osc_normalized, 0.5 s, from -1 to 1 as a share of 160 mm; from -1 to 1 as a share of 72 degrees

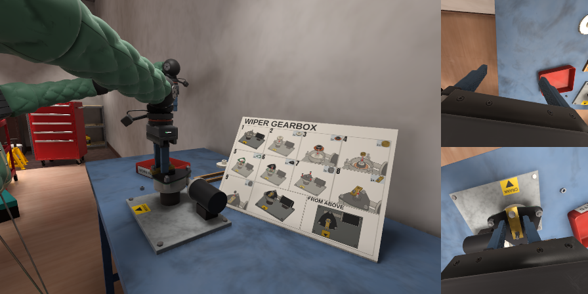R 633 -300 988, 0 0 -100, -16 99 0, 36. L 809 275 1124, 0 0 -100, 0 -100 0, 110. Camera 518 -903 1183, 44 87 -22, 90 -44 3

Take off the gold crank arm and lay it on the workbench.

[0.003, 0.002, 0.003, 0.000, 0.000, 0.000, 0.79, 0.000, 0.000, 0.000, 0.000, 0.000, 0.000, -1.00]
